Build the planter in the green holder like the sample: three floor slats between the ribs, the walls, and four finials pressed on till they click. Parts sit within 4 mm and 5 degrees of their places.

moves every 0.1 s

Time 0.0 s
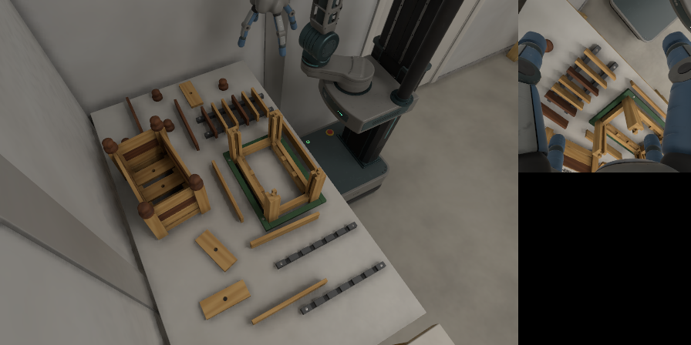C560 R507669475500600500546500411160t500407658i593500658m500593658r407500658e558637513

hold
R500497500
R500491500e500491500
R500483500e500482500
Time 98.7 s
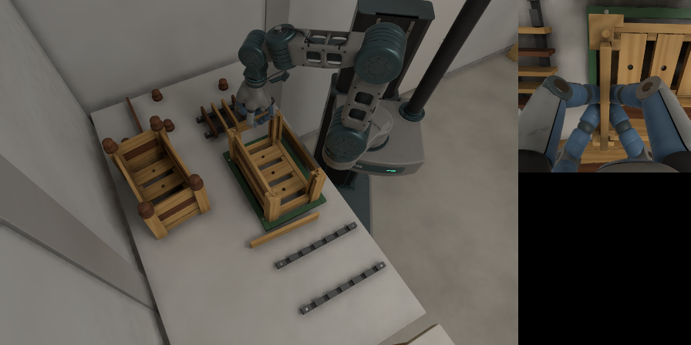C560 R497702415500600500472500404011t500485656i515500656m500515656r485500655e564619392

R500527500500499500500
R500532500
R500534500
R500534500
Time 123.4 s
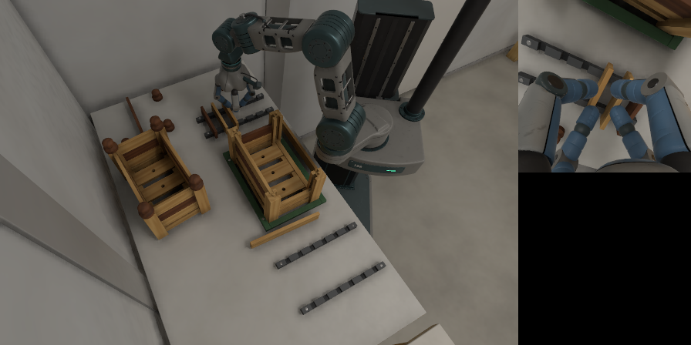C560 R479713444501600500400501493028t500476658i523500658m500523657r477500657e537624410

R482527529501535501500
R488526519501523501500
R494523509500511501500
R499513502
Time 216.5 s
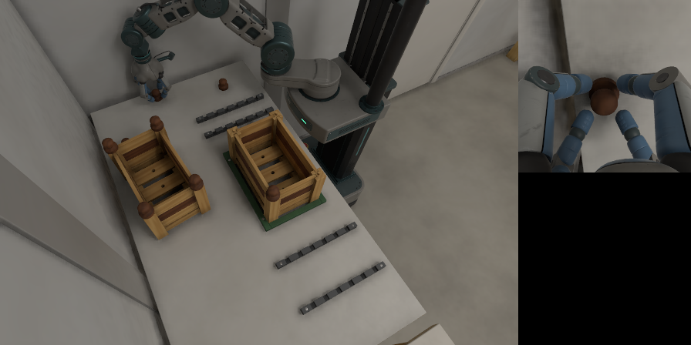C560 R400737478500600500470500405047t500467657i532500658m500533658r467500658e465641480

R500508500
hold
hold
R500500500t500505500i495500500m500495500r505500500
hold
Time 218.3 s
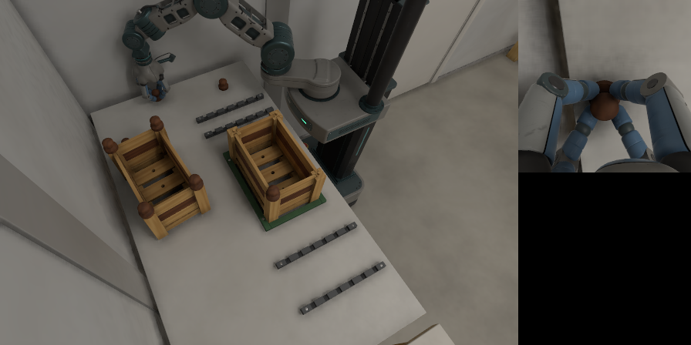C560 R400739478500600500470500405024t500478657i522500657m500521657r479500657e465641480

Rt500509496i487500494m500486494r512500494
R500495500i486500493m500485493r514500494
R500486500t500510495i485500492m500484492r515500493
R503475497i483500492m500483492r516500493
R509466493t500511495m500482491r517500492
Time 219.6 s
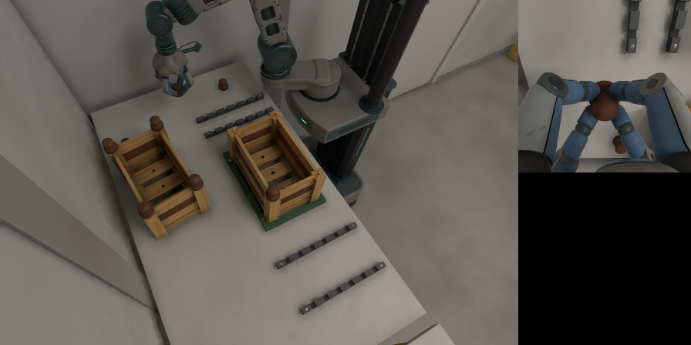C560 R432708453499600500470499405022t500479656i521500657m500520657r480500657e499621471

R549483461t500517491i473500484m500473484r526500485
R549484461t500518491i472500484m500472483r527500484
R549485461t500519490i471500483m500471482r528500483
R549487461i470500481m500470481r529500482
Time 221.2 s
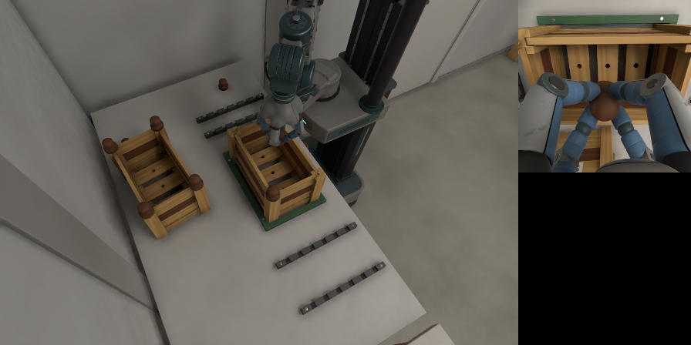C560 R517689389499600500470500405021t500480656i520500657m500520657r480500656e532620459

R550498461
R549500461
R543504466
R534509473
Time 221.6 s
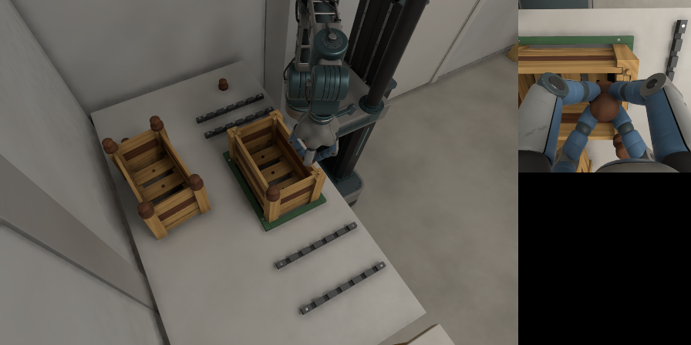C560 R537689373499600501470500405021t500480656i520500657m500520657r480500656e536619445

R522513483
R509515492
R501513498
R499507500
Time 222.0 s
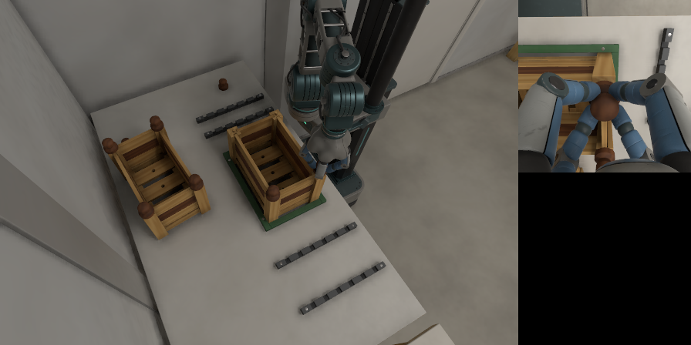C560 R543694368500600500470500405021t500480656i520500657m500520657r480500656e538619439

hold
hold
hold
hold
R500503500
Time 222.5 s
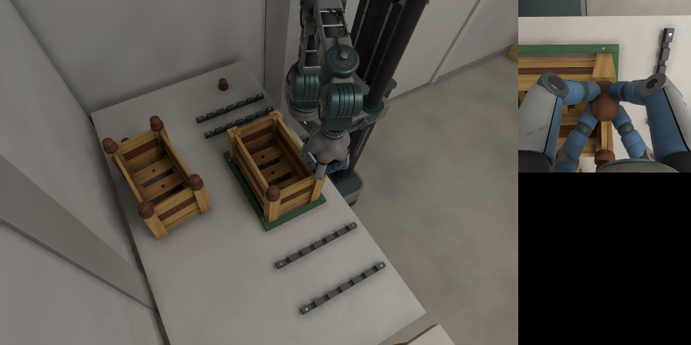C560 R543695368500600500470500405021t500480656i520500657m500520657r480500656e538619440

R500507501
R500508501
R500507500
R500506500
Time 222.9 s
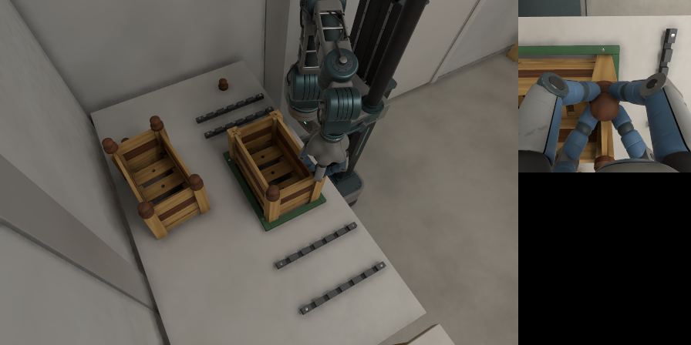C560 R543699369500600500470500405021t500480656i520500657m500520657r480500656e538619439

R500506500
R500506500
R500507500
R500509500
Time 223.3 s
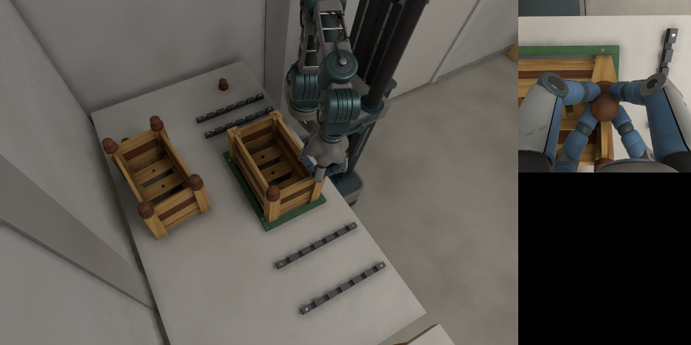C560 R543700369500600499470499405021t500480656i520500656m500520657r480500656e538619439

R500511500
hold
hold
R500507500
R500503500
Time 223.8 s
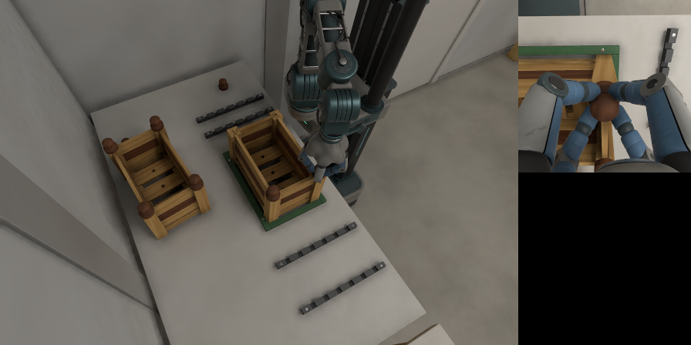C560 R543700369500600499470499405021t500480656i520500656m500520657r480500656e538619439

R500499500
R500496500
hold
R500496500
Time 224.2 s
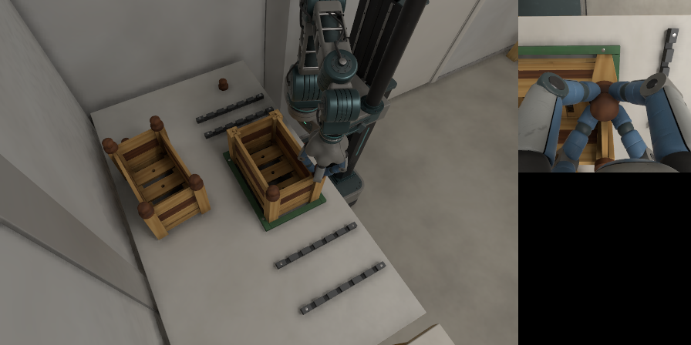C560 R543699369500600500470500405021t500480656i520500656m500520657r480500656e538619439

hold
hold
hold
R501500500
R501501500t500518491i473500484m500472484r527500484
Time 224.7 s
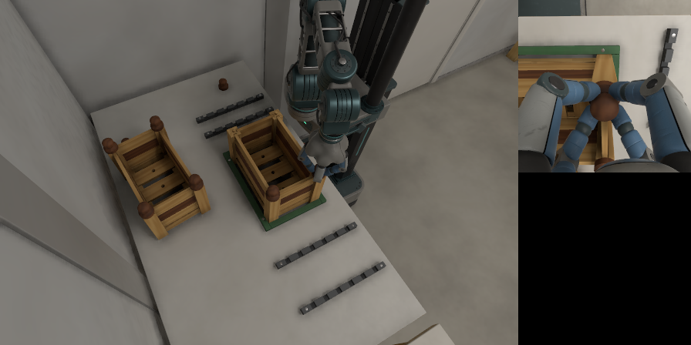C560 R543699369500600500470500405021t500480656i520500656m500520657r480500656e538619439

Rt500506498i490500496m500490496r510500496
Rt500499500i501500500m500501500r499500500
Rt500497500i503500500m500503500r497500500
Rt500495499i505500499m500505499r495500499
Rt500490500i510500500m500511500r490500500
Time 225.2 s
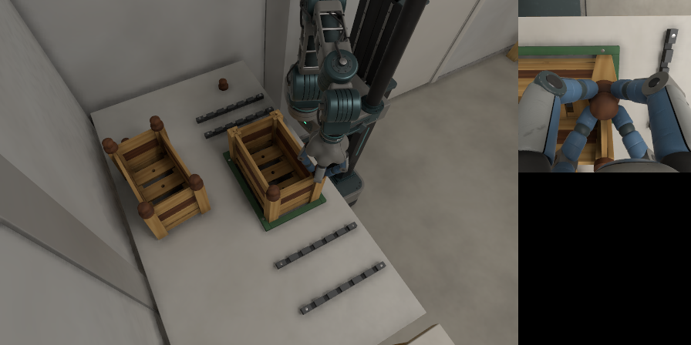C560 R543699369500600500470500405029t500475657i524500657m500523657r476500657e538619439

Rt500489500i510500500r490500500
Rt500494501i506500501r493500501
Rt500499501
hold
hold
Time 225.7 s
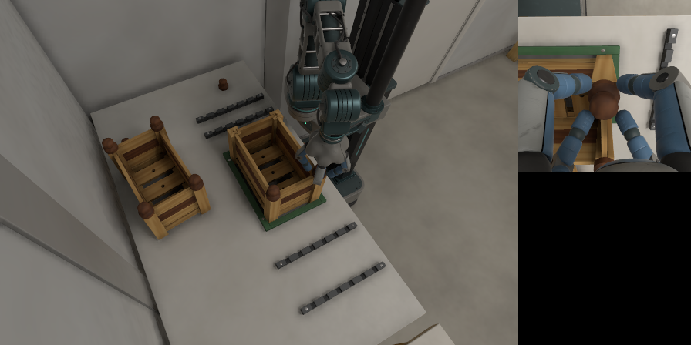C560 R543699369500600500470500405047t500467658i532500657m500533657r467500657e538619439

hold
R500491500
R499481501
R495474504
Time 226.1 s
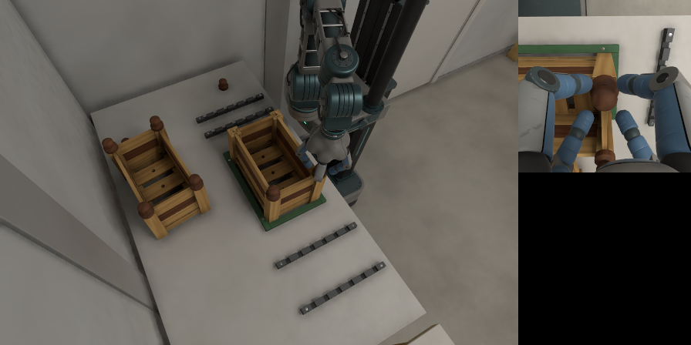C560 R543695369500600500470500405046t500467658i532500658m500533657r467500657e538619440

R489473509
R476477520
R463483531
R454489537
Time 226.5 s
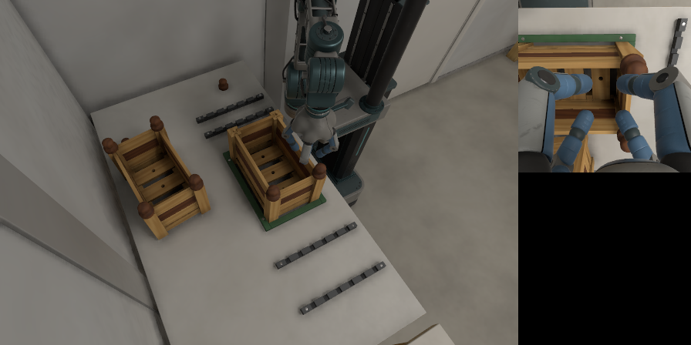C560 R531685378500600499470499405046t500467658i532500658m500533657r467500657e535619449

R451493539
R450497539
R450499539
R449500538
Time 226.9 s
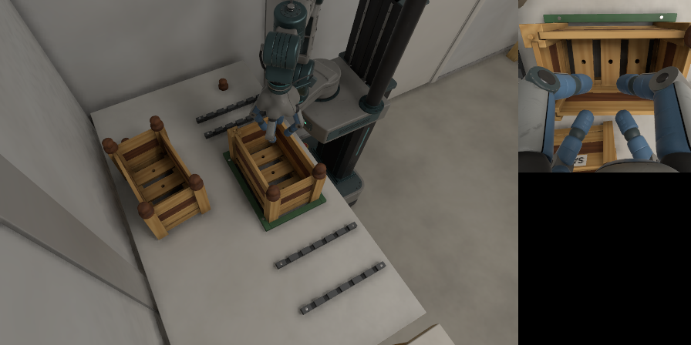C560 R509684395500600499470499405046t500467658i532500658m500533657r467500657e532621462

R448501537
R447503536500500501500
R447504535500501502500
R446505534
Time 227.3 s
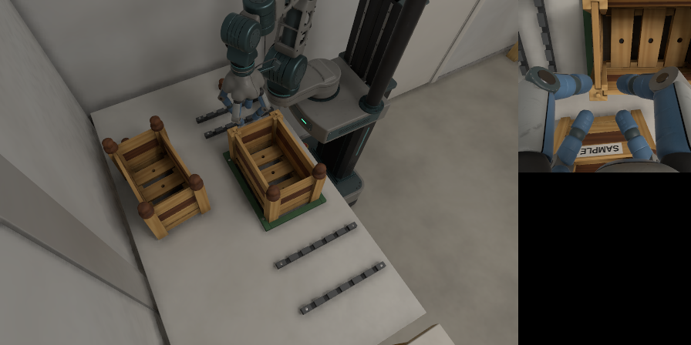C560 R487685410499600499469499405046t500467658i532500658m500533657r467500657e529621469

R446506532500500502500
R444508531
R443508529500500502500
R443509527500500503500
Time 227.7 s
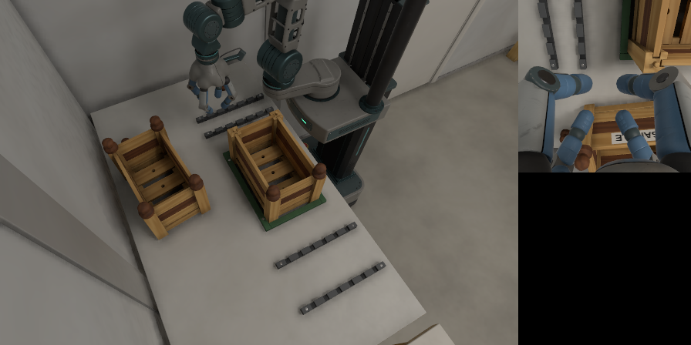C560 R463688422498600499470498405046t500467658i532500658m500533657r467500657e522619468

R442511525
R441512522
R440514519500500502500
R439516515500501503500
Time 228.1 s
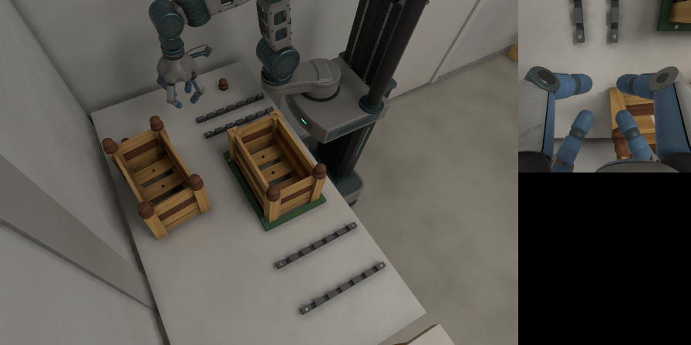C560 R438693431497600499470498405046t500467658i532500658m500533657r467500657e507619465

R439517511499500503500
R439519506499500503500
R439522501499500503500
R441525493500500504500
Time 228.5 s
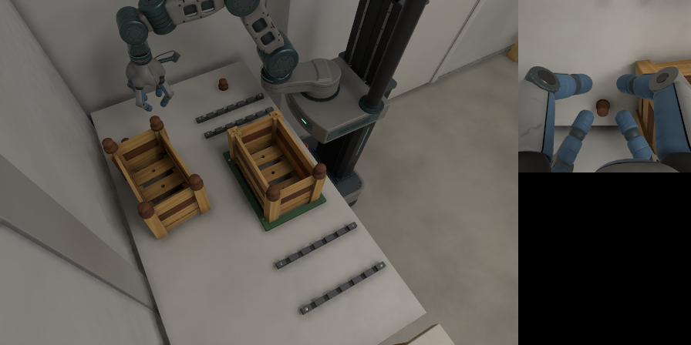C560 R415700434495600498470496405046t500467658i532500658m500533657r467500657e486626460

R443527487
R446530479499500503500
R450533474
R459537472
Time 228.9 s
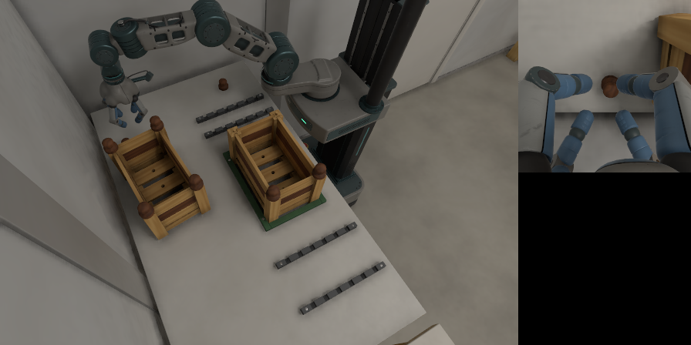C560 R393712427493600497470495405046t500467658i532500658m500533657r467500657e466644452

R468539473
R481534481
R492527490
R498514496
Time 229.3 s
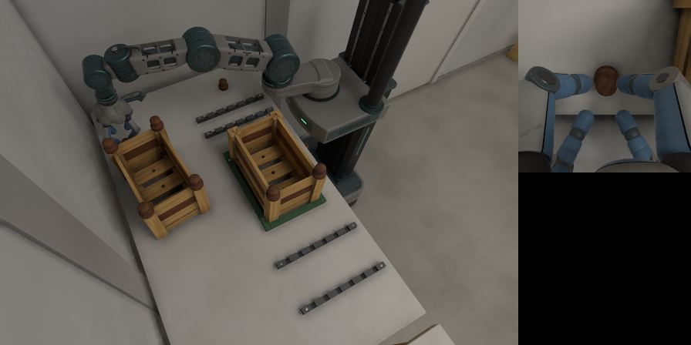C560 R384726420492600497470495405046t500467658i532500657m500533657r467500657e457661445

R499505497
hold
R500500499
hold
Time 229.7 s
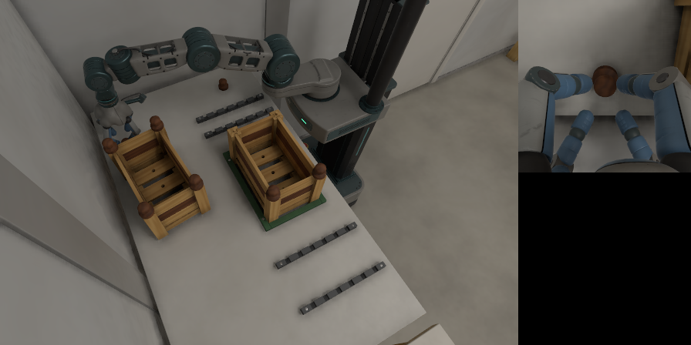C560 R384727419492600497470494405046t500467658i532500658m500533657r467500657e458661445

hold
R500507499
R500515499
R500519500
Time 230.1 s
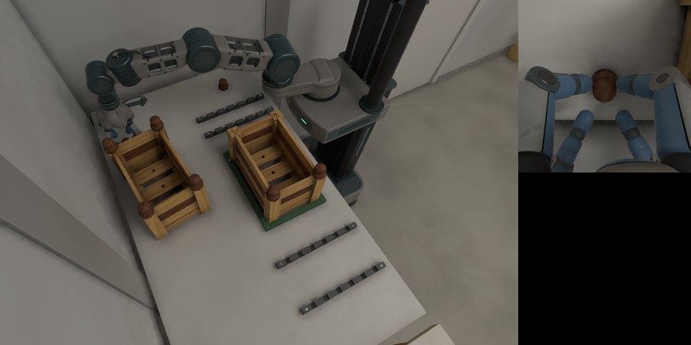C560 R384731419492600497470494405046t500467658i532500658m500533657r467500657e457661445

R500519500
R500518500
R500515500
R500509500
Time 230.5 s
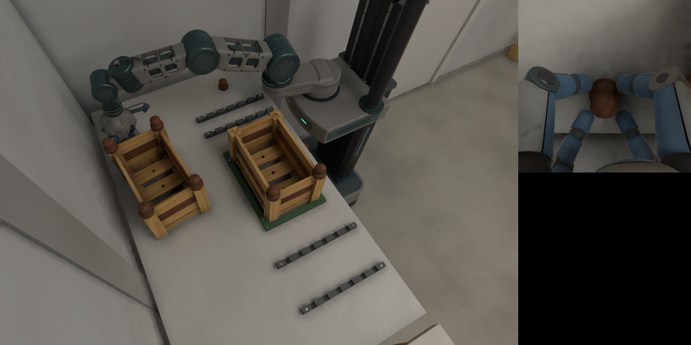C560 R384738419492600497470494405046t500467658i532500658m500533657r467500657e457663445

hold
hold
Rt500505500i495500500m500495500r505500500
hold
Rt500506500i495500500r505500500
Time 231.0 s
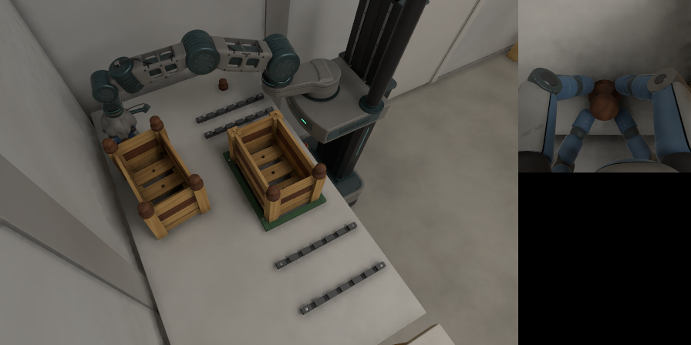C560 R384739419491600497470494405040t500471658i529500658m500530657r470500658e457663445

Rt500506500i495500500m500495500r505500500
Rt500505500i495500500m500495500r505500500
Rt500506500i495500500r505500500
Rt500506500i495500500m500495500r505500500
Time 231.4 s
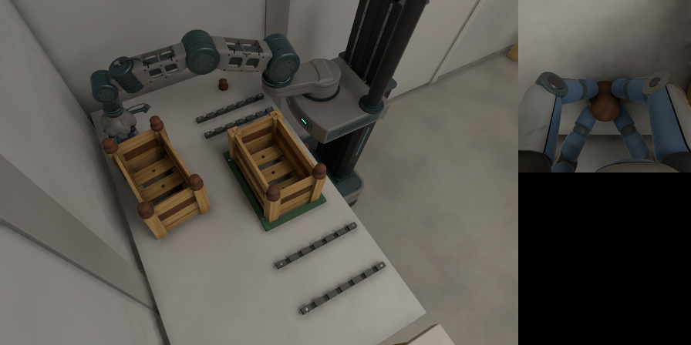C560 R384738419491600497470494405030t500476658i525500658m500525657r475500658e457663445

Rt500500499i500500499m500499500r502500500
Rt500509495i486500493m500486493r514500493
Rt500518489i473500484m500473484r527500484
Rt500524486i464500477m500464477r536500476
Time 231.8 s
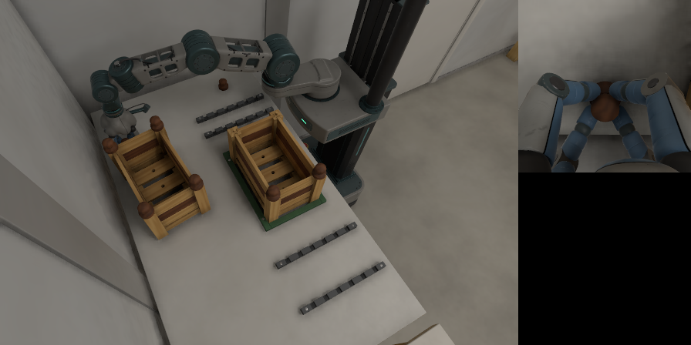C560 R384739419491600497470494405023t500480656i521500656m500522656r479500656e457663445

Ri466500478m500466478r534500478
hold
hold
R500491500
R500480500
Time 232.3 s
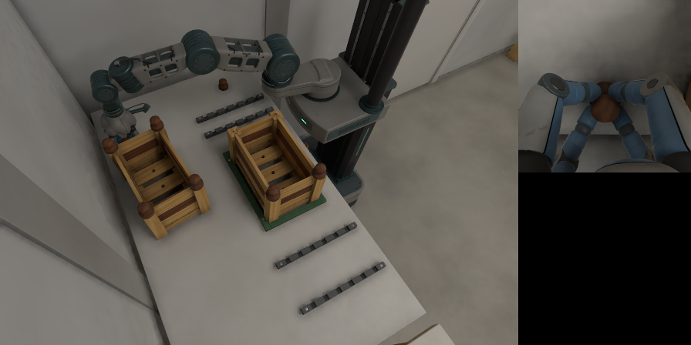C560 R384737419491600497470494405021t500481656i520500656m500521656r479500656e457663445

R502468500
R504460500
R508450499
R515445498501500499500
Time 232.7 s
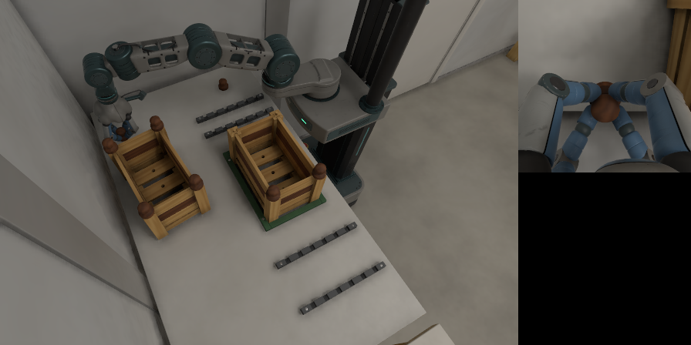C560 R386721419491600497470494405021t500481656i520500656m500521656r479500656e459657445

R522443497
R527445496
R530451496e525470490
R532457495500500498500e528474483
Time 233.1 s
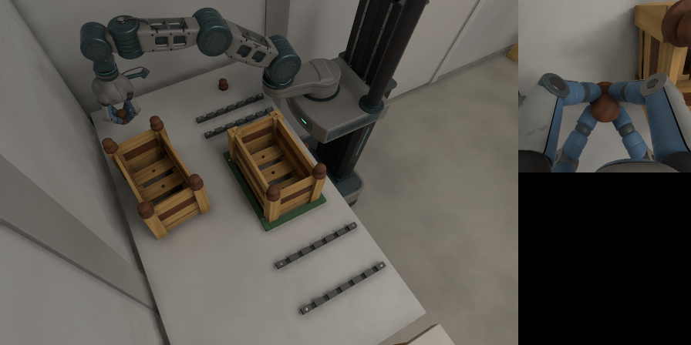C560 R396697417491600497470495405021t500481656i520500656m500521656r479500656e468645444

R538461494e534472483
R545462494501500498500e541469490
R550464495
R553467496501500498500
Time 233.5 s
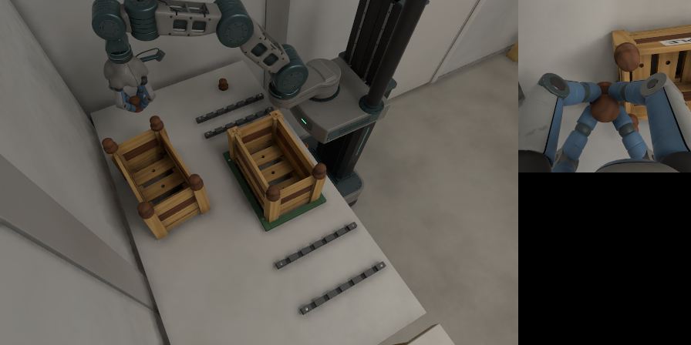C560 R410682415493600497470495405021t500481656i520500656m500521656r479500656e484632439

R554470493501500497500
R556473492501500497500
R558478492501500497500
R560483492501500497500
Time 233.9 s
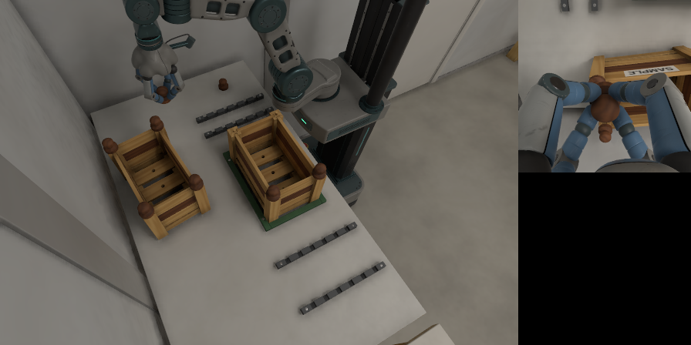C560 R437669412495600498470497405021t500481656i520500656m500521656r479500656e504623440

R561491492
R561498492501500497500
R560507492t500521488i467499478r533499478e550495503
R558518492501500497500
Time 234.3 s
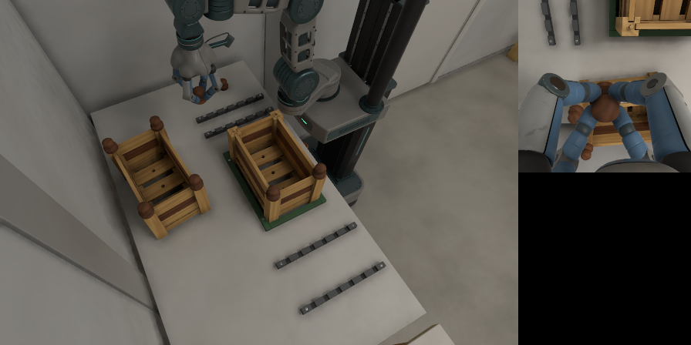C560 R462668409497600499470498405021t500481656i520500656m500521656r479500656e526619442

R551531492
R539542494501500498500
R525546497e522501501
R514542498
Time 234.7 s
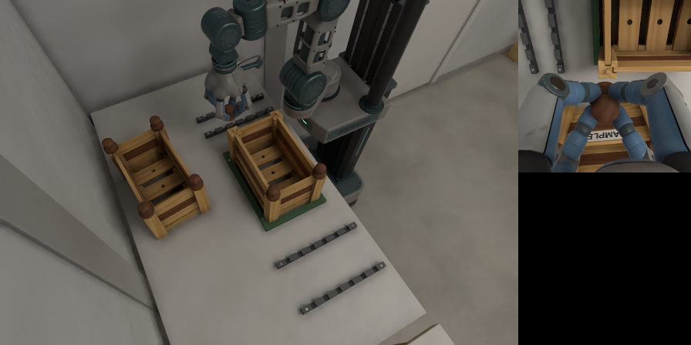C560 R479684407500600500470500405021t500481656i520500656m500521656r479500656e541619445

R506533499
R501523501
R500514501
hold
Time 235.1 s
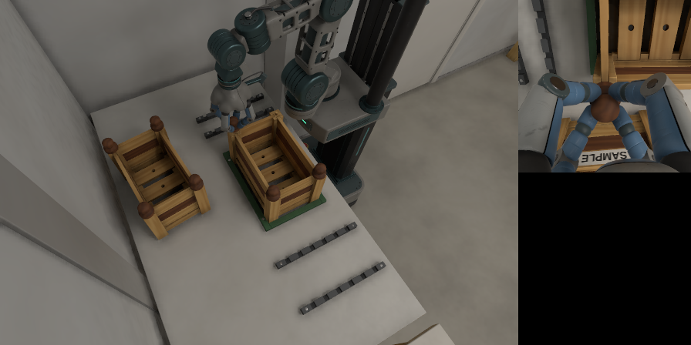C560 R481695407500600500470500405021t500481656i520500656m500521656r480500656e542619444

hold
hold
R500503500
R500507500
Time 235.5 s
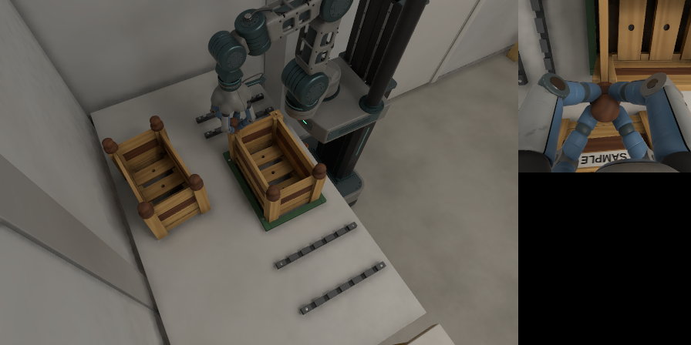C560 R481696407500600500470500405021t500481656i520500656m500521656r480500656e542619444

R500508500
R500507500
R500506500
R500506500
